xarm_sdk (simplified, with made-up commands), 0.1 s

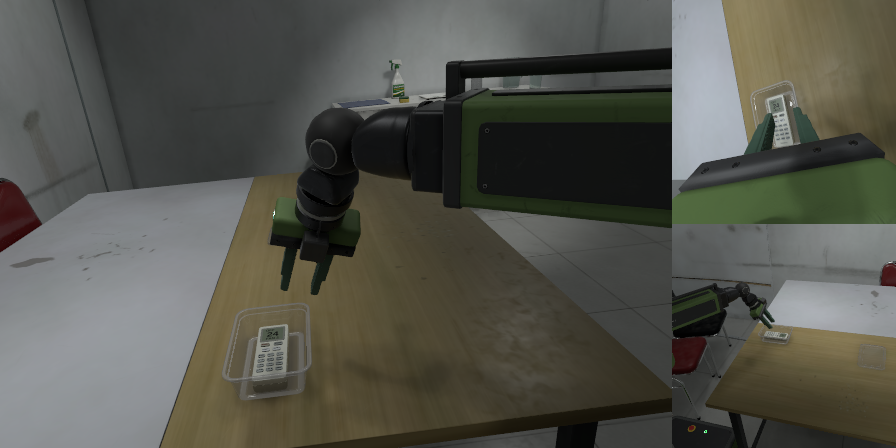R 548 -418 142, 26 -41 -88, -96 0 -28, 34. Camera 517 174 459, -5 -93 -36, -99 8 -8
arm.set_servo_cartesian([548.2, -418.0, 142.2, -162.0, -23.0, -97.3])
arm.set_gripper_position(262)

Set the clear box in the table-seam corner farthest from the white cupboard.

finish()
